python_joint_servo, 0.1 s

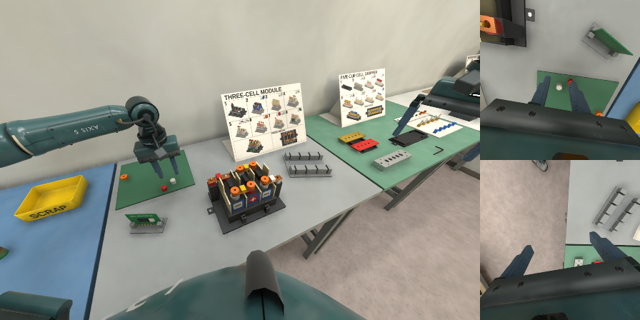R joints 121 63 -101 89 -77 107 -108, 451 -387 298, -1 -1 -100, 71 70 -1, 110. L joints 90 58 -91 103 -90 88 -109, 457 279 126, 0 -1 -100, -44 90 -1, 37. Torso joints 416. Base. Camera 113 9 501, 75 8 -66, 10 -99 0
right.servo_j([2.106, 1.104, -1.769, 1.559, -1.336, 1.862, -1.883])
right.gripper.move(0.110)
left.servo_j([1.570, 1.009, -1.592, 1.800, -1.566, 1.543, -1.894])
left.gripper.move(0.037)
torso.move(0.416)
base.move(0.000, 0.000, 0.000)

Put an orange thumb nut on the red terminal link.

left.servo_j([1.538, 1.083, -1.592, 1.698, -1.590, 1.520, -1.775])
